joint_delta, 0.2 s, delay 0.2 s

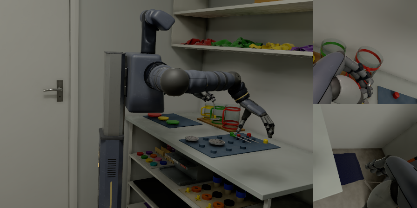R joints 69 101 -67 133 -120 73 -112, 399 -440 241, 0 0 -100, 87 -50 0, 96, tips 15 -12 123, 21 106 124, 4 106 125, -13 107 122, -28 104 102. L joints 1 55 9 100 62 -40 62, 590 434 209, 55 -64 -53, -76 -65 0, 0, tips 15 -38 124, 24 -53 125, 7 -52 125, -10 -43 56, -22 -42 51. Torso joints 719. Base. Camera -263 -1557 565, 23 96 -19, 97 -22 5

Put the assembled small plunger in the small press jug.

L544507539478426459600501t501493498i499504499m500502499r500500500l500500500 B500500500
